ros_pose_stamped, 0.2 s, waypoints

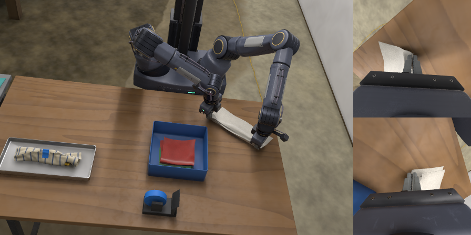R 350 139 28, -16 11 -98, -81 56 20, 3. L 497 351 28, -16 10 -98, 80 -56 -19, 3. Base. Camera 1533 -121 1248, -68 7 -73, -3 99 12
right_pose: {position: {x: 0.3501, y: 0.1393, z: 0.0283}, orientation: {x: 0.462, y: -0.881, z: -0.089, w: 0.045}}
right_gripper: {position: 0.0028}
left_pose: {position: {x: 0.4966, y: 0.3509, z: 0.0276}, orientation: {x: -0.883, y: -0.460, z: 0.048, w: 0.083}}
left_gripper: {position: 0.0034}
base: {forward: 0.0000, left: 0.0000, turn_left: 0.000}

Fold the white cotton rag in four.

right_pose: {position: {x: 0.3528, y: 0.1374, z: 0.0256}, orientation: {x: 0.462, y: -0.881, z: -0.093, w: 0.048}}
right_gripper: {position: 0.0034}
left_pose: {position: {x: 0.4992, y: 0.3492, z: 0.0254}, orientation: {x: -0.882, y: -0.460, z: 0.046, w: 0.090}}
left_gripper: {position: 0.0044}
base: {forward: 0.0000, left: 0.0002, turn_left: 0.000}
